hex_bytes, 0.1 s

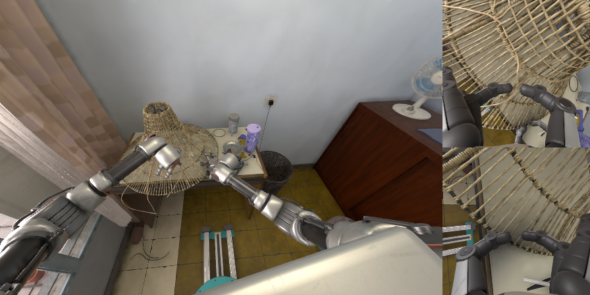R -86 720 535, -52 76 40, -1 -47 88, 15, tips 0 -17 129, 23 102 130, 0 16 131, -23 102 130. L -259 612 520, -23 77 60, 52 -42 74, 11, tips 0 15 129, 23 -102 130, 0 -13 131, -23 -95 136. Base. Head -14 45. Camera 740, 0 71 71, 100 0 0

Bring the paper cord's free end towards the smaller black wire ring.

800800800800800800DE280080080080080080080080080080080080082180086E7EB827805E8C800800800800800800800800800800800800800800800800800
